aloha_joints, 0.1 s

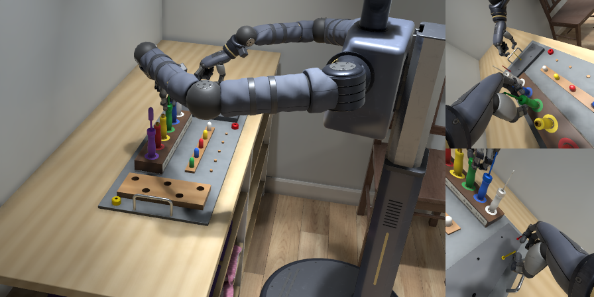R joints 67 52 -73 103 -123 51 -152, 596 -175 103, 11 6 -99, 87 47 12, 13, tips 17 27 106, 18 66 108, 6 44 74, -10 40 66, -21 39 59. L joints 82 30 -80 68 111 -69 -58, 613 98 140, 4 -1 -100, 0 100 -1, 21, tips 17 -29 124, 25 -67 125, 5 -64 124, -10 -43 56, -22 -42 51. Torso joints 681. Base. Camera -101 1437 854, 32 -81 -50, -92 -39 5
[1.426, 0.532, -1.394, 1.195, 1.938, -1.211, -1.017, 0.22, 0.017, -0.029, 0.124, 0.025, -0.067, 0.125, 0.005, -0.064, 0.124, -0.010, -0.043, 0.056, -0.022, -0.042, 0.051, 1.168, 0.901, -1.281, 1.804, -2.146, 0.888, -2.659, 0.14, 0.017, 0.027, 0.106, 0.018, 0.066, 0.108, 0.006, 0.044, 0.074, -0.010, 0.040, 0.066, -0.021, 0.039, 0.059, 0.681, 0.000, 0.000, 0.000]

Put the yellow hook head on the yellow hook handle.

[1.430, 0.533, -1.392, 1.199, 1.938, -1.214, -1.012, 0.25, 0.016, -0.026, 0.124, 0.025, -0.069, 0.125, 0.005, -0.067, 0.124, -0.010, -0.042, 0.056, -0.021, -0.042, 0.051, 1.158, 0.901, -1.283, 1.804, -2.157, 0.880, -2.655, 0.12, 0.017, 0.029, 0.106, 0.018, 0.064, 0.108, 0.006, 0.044, 0.074, -0.010, 0.040, 0.066, -0.021, 0.039, 0.059, 0.681, 0.000, 0.000, 0.000]
